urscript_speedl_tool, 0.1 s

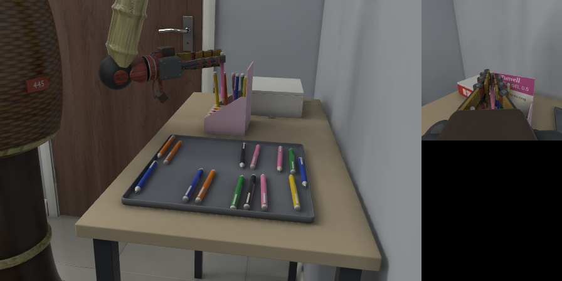R 20 160 1092, 88 -7 48, 48 2 -88, 9. Base. Camera 347, 1 34 94, 100 -2 0

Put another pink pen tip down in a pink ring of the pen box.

speedl(in_tool([-0.001, -0.004, 0.007, 0.00, 0.00, 0.00]), a=5)
rq_move(254)
set_base([0.000, 0.000, 0.00])
